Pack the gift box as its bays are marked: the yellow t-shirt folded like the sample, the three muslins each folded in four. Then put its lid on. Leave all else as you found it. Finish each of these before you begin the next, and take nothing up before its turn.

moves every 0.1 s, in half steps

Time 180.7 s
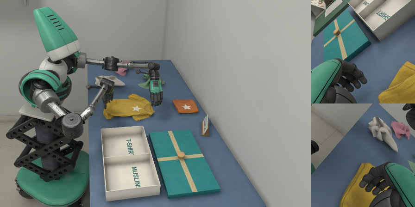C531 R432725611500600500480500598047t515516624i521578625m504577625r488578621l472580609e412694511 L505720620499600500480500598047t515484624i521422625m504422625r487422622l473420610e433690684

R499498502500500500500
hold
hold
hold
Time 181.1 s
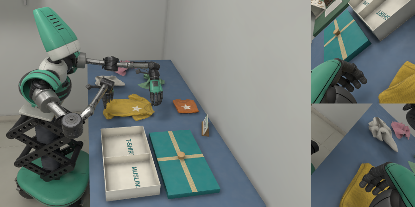C531 R432725611500600500480500598047t515516624i521578625m504577625r488578621l472580609e412694511 L505720620500600500480500598047t515484624i521422625m504422625r487422622l473420610e433690684

R504516502 L496526498
R508532502 L495554497
R511544501 L496574495
R511542501 L497568496e493528505
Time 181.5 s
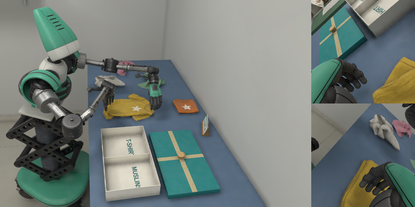C531 R433730611500600500480500598047t515516624i521578625m504577625r488578621l472580609e412696512 L505728620500600500480500598047t515484624i521422625m504422625r487422622l473420610e432694684

R506534501 L497550496
R502528501 L498530499
R500524500 L500518500
R498524499 L500518500
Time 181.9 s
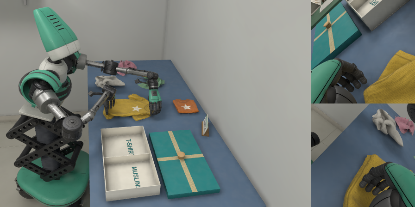C531 R434736612500600500480500598047t515516624i521578625m504577625r488578621l472580609e411699512 L505736619500600500480500598047t515484624i521422625m504422625r487422622l473420610e431697684

R500522500 L500518500
R500522500 L500518500
hold
hold
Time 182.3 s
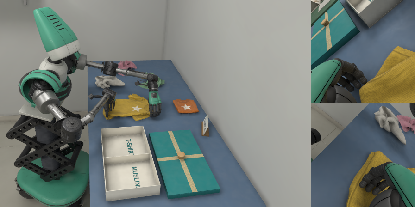C531 R434741612500600500480500598047t515516624i521578625m504577625r488578621l472580609e410701512 L505740619500600500480500598047t515484624i521422625m504422625r487422622l473420610e431699684

L498498499
hold
hold
R500502500
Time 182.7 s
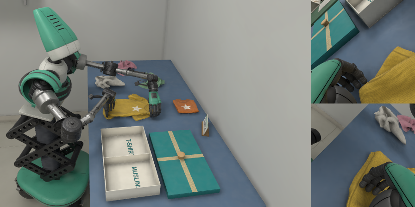C531 R434740612500600500480500598047t515516624i521578625m504577625r488578621l472580609e410701512 L505740619500600500480500598047t515484624i521422625m504422625r487422622l473420610e431699684

R500504500 L500502500
R500506500 L500506500
R500506500 L500506500
R500508500 L500506500
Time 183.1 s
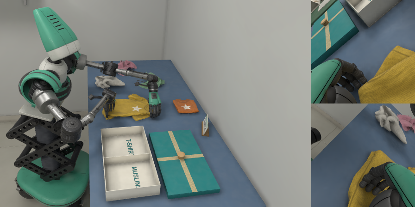C531 R434741612500600500480500598047t515516624i521578625m504577625r488578621l472580609e410701512 L505741619500600500480500598047t515484624i521422625m504422625r487422622l473420610e431699684

R498508499 L499506502
hold
R500508500 L500506500
Rm500501500 L500506500
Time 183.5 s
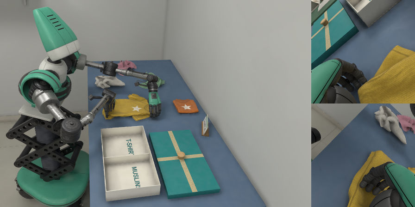C531 R434742612500600501480499598046t515516624i520577625m504577625r488578621l472580609e410701512 L505741619500600500480500598047t514484624i521422625m504422625r487422622l473420610e431699684

Ri501501501 Lt501500500
Ri501501501
Rt500503500i501498500m500498500r500497500l500498500 Lt501497500i500502500m500503500r500503500l500501500
R500506500t500505500i500495500m500496500r500495500l500496500 Lt501495500i500504500m500505500r500505500l500503500
Rt500505500m500496500l500495500 Li500504500r500505500
Rt500505500m500496500r500495500l500495500 Li500504500m500505500r500505500l500503500
